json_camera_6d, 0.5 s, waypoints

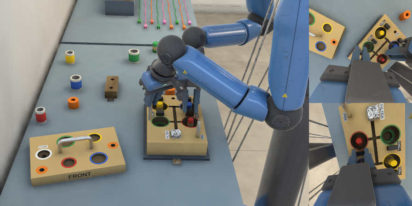R 115 18 1324, -3 98 18, -100 -3 -4, 25. L -11 -8 1219, -24 57 79, 85 -26 45, 11. Base. Camera 827, 4 -83 -56
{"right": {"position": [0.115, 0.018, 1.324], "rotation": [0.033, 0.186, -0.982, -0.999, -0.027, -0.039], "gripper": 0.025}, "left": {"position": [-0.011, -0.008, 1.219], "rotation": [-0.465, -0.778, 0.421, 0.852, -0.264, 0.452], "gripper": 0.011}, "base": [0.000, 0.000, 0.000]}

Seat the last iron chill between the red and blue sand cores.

{"right": {"position": [0.115, 0.024, 1.328], "rotation": [0.033, 0.187, -0.982, -0.999, -0.027, -0.039], "gripper": 0.040}, "left": {"position": [-0.011, -0.008, 1.218], "rotation": [-0.465, -0.779, 0.421, 0.852, -0.264, 0.452], "gripper": 0.000}, "base": [0.000, 0.000, 0.000]}
